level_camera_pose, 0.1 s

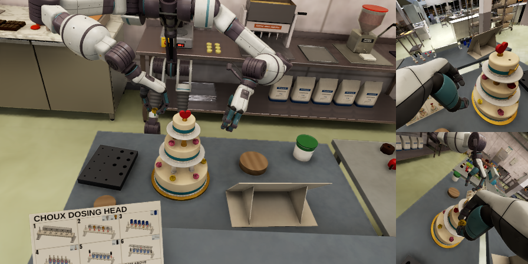R -128 669 1013, 0 100 0, 100 0 -2, 16, tips 22 40 153, 30 77 154, 5 77 154. L 172 713 1008, -35 94 0, 4 1 100, 38, tips 21 -29 153, 30 -88 154, 6 -87 154. Base. Camera 1021, 5 61 79, 100 -8 0
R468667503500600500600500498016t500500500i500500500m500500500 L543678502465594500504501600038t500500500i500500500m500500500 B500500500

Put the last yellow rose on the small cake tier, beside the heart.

R477661501500600500599500515002t500510497i500493498m500497499
